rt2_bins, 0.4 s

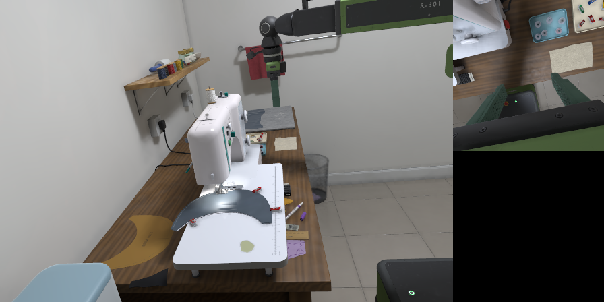R 623 -276 974, 1 1 -100, 0 -100 -1, 84. Camera 602 919 1253, 18 -92 -35, -98 -14 -15

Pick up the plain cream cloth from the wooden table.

0 120 50 128 128 128 128 67
